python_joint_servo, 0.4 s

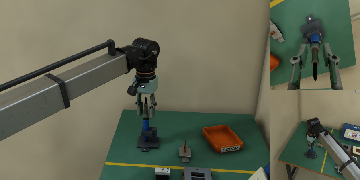R joints 40 97 192 196 0 -97 -21, 692 -546 932, 0 0 -100, 34 94 0, 34. Torso joints 573. Camera -247 -640 1459, 90 13 -42, 13 -99 -3
arm.servo_j([0.704, 1.685, 0.192, 0.196, -0.003, -1.685, -0.359])
arm.gripper.move(0.034)
torso.move(0.573)

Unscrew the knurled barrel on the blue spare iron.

arm.servo_j([0.704, 1.684, 0.192, 0.196, -0.001, -1.686, 0.717])
